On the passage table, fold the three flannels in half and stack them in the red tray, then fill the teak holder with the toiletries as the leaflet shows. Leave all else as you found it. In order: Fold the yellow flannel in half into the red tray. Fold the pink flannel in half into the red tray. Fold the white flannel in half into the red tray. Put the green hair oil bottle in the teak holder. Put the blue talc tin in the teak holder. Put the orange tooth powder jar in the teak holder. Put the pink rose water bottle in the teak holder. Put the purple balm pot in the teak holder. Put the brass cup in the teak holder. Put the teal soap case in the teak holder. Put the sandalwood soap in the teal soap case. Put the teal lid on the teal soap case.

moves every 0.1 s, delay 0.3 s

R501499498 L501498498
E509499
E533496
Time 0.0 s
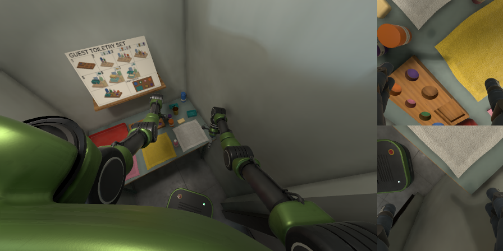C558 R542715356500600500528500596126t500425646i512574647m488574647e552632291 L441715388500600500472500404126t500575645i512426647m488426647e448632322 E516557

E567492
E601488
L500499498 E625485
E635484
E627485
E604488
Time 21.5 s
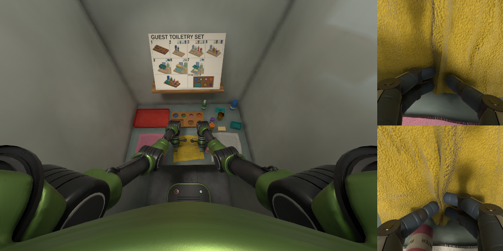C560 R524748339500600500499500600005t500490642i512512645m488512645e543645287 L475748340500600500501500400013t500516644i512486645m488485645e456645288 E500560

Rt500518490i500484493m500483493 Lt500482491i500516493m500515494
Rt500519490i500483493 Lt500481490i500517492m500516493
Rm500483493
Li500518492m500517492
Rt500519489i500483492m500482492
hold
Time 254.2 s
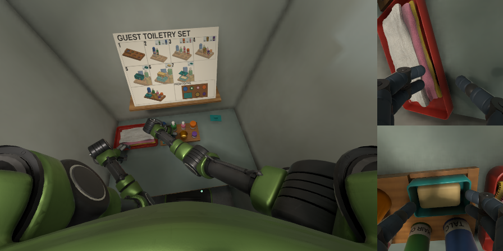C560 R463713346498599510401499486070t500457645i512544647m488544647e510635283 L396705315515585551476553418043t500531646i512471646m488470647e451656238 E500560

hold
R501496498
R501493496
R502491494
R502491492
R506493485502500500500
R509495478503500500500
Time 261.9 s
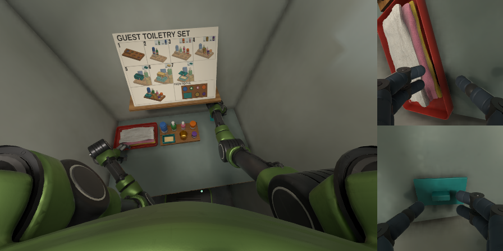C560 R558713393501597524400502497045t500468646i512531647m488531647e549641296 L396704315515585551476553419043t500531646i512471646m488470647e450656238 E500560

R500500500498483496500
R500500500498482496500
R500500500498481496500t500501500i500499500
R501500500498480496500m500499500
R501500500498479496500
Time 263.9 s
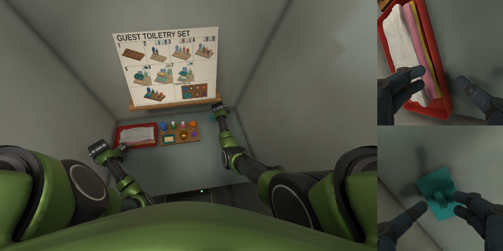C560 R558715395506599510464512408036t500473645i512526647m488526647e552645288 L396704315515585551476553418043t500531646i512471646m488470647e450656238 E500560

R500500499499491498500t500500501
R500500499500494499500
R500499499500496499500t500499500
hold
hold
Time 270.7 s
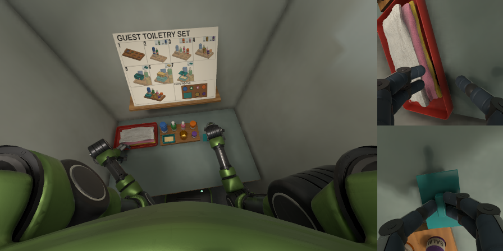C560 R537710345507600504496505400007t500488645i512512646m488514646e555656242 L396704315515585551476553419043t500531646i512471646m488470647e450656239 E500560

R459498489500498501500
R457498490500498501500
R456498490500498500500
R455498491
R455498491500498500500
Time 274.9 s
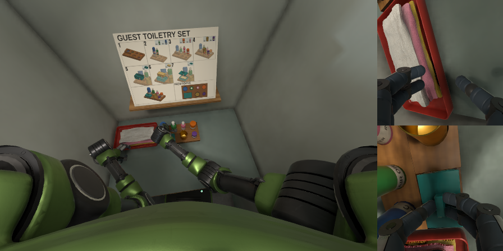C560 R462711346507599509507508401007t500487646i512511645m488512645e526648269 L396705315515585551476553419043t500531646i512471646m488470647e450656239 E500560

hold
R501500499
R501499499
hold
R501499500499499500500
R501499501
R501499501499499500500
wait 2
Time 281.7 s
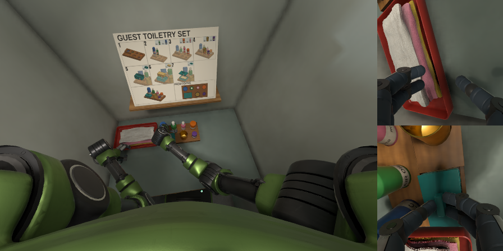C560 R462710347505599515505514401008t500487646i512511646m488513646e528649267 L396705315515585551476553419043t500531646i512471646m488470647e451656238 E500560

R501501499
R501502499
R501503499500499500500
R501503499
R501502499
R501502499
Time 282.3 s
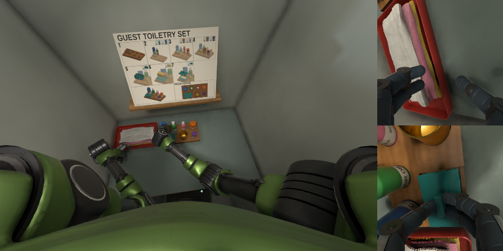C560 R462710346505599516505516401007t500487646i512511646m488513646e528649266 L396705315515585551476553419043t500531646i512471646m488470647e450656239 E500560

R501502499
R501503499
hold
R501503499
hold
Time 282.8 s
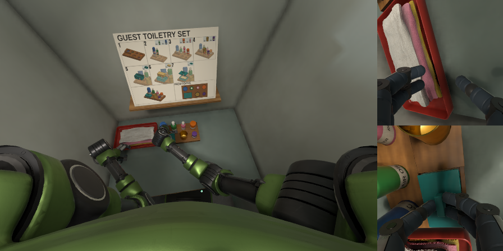C560 R462711346505599516506516401007t500487646i512511646m488513646e528649266 L396705315515585551476553419043t500531646i512471646m488470647e450656239 E500560

hold
hold
R500503500
hold
R501504500
R501504500
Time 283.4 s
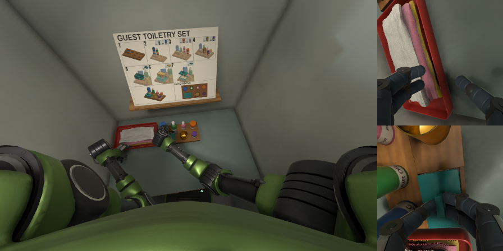C560 R462711347505599516506516401007t500488646i512511646m488513646e528649266 L396705316515585551476553419043t500531646i512471646m488470647e450656239 E500560

R501505500
R501506500
hold
R501505499
hold
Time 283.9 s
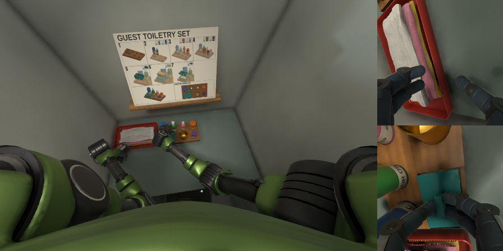C560 R462712347505599516506516401007t500488646i512511646m488513646e527649267 L396705316515585551476553419043t500531646i512471646m488470647e450656239 E500560

hold
R501506499
hold
R501507499
R501508499
Ri500494498m500492498
R501508500
R501508500
Rt500512495m500493499
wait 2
R501507500
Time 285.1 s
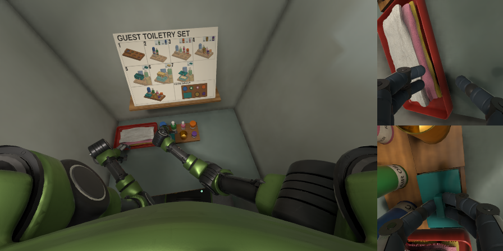C560 R462712347504599516506516401007t500488646i512511646m488512645e527649267 L395704316515585551476553419043t500531646i512471646m488470647e450656239 E500560

R501506499
R501503499
R501501499
R501500499
R501499499
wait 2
Rt500509496i500495498m500494498
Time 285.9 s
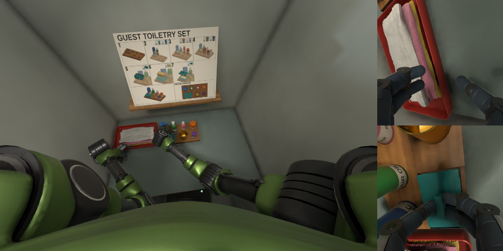C560 R462712347505599516506516401007t500488646i512511646m488513646e527649266 L396705315515585551476553418043t500531646i512471646m488470647e450656239 E500560

Rt500503499i500498500m500498500
Rt500499500i500501500m500501500
Rt500498500i500502500m500502500
Rt500497500i500503500m500504500
Rt500496500i500505500m500505500
Rt500493499i500506500m500508500
Rt500495499m500509501
Rm500509501
Rm500508502
Rm500507502
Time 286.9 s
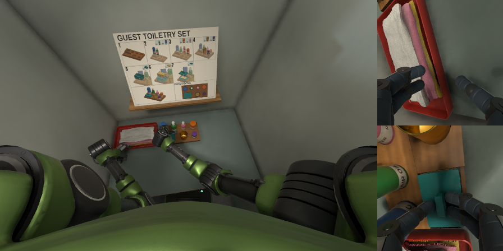C560 R462712346505599516506516401016t500483646i512516646m488516645e528649266 L396705315515585551476553418043t500531646i512471646m488470647e451656238 E500560

Ri500501500m500507502
hold
Rm500507502
hold
Rm500506502
Rm500502502
R501498499t500502500i500499500m500501501
R501494498t500499500i500501500m500499501
R502489498
R502485497t500497500i500502500m500500501
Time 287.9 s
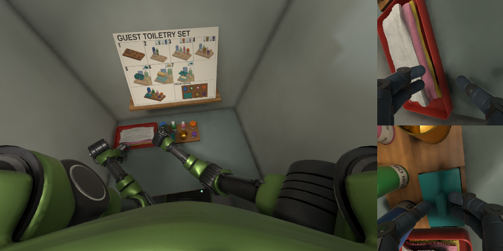C560 R462711347505599516506516401025t500479645i512520646m488522646e527649266 L396705315515585551476553419043t500531646i512471646m488470647e450656239 E500560

R503484495m500501500
R504485491t500496500i500504500m500503499
R510488480m500503499
R516490469501501500500t500496500i500505500m500504500
R524492461t500497500m500504500
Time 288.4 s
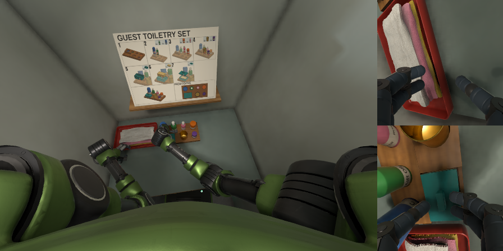C560 R463707345505599516506516401028t500477645i512521646m488522647e528650265 L396705315515585551476553419043t500531646i512471646m488470647e451656238 E500560

R528492461501501499500t500496500i500504500m500504500
R531495467500501499500m500503500
R532496477t500497500i500503500m500503500
R537498484500501499500
R542498489t500497500i500503500m500503500
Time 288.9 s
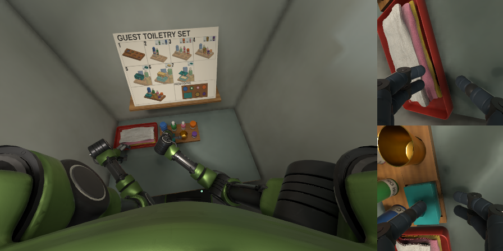C560 R471703332505598517505517402039t500471645i512527646m488527646e538654257 L396705315515585551476553419043t500531646i512471646m488470647e450656239 E500560

R550499491501501499500t500498500
R555498492t500497500i500503500m500503500
R559499493501502500500
R560498495t500498500i500503500m500503500
R560499497
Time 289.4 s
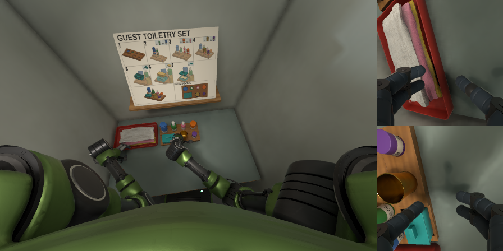C560 R488702326506598518504517402046t500468645i512531646m488531646e552656247 L396705315515585551476553418043t500531646i512471646m488470647e450656239 E500560

R559499497t500497500i500503500m500503500
R557499498501501499500t500498500
R553499498t500497500i500503500m500503500
R546499499
R539499499t500497500i500503500m500503500
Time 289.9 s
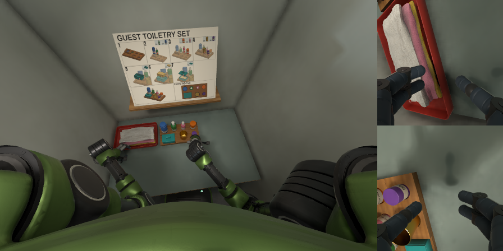C560 R514701325506598518502518402053t500465645i512534646m488534646e565655233 L396705315515585551476553419043t500531646i512471646m488470647e450656239 E500560

R529499499
R520500499
R511500500
hold
hold
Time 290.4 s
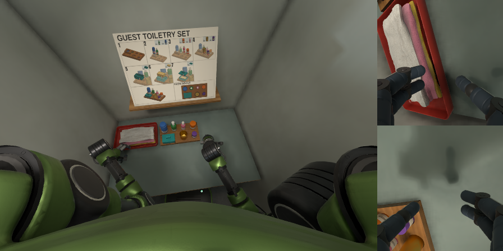C560 R531701324507598519502518402059t500461645i512538646m488538646e567652221 L395704316515585551476553419043t500531646i512471646m488470647e450656239 E500560

hold
hold
hold
hold
hold
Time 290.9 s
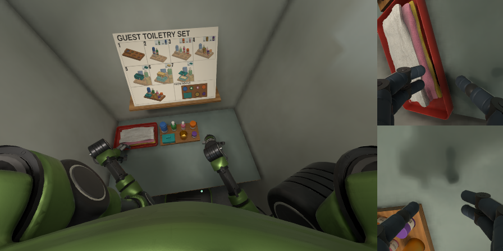C560 R533701325507598519502519402060t500461645i512538646m488538646e567652219 L396704315515585551476553419043t500531646i512471646m488470647e450656239 E500560

hold
hold
hold
hold
hold
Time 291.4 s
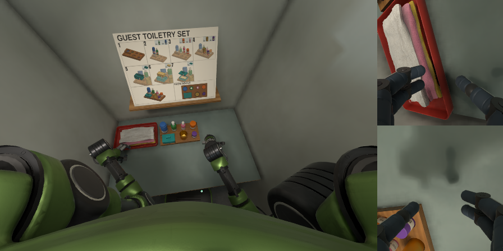C560 R533701325507598519502519402060t500461645i512538646m488538646e567652219 L396704316515585551476553419043t500531646i512471646m488470647e450656239 E500560

done
